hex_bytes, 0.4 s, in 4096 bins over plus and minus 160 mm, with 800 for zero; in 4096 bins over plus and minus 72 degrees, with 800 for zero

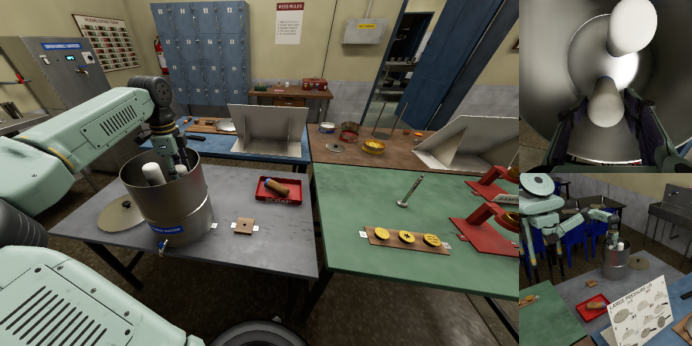R -260 343 447, 0 100 0, -11 0 99, 59. Base. Camera 608, 0 61 79, 100 0 0

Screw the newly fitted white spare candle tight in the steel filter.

8008008008008045C1ACD800800800
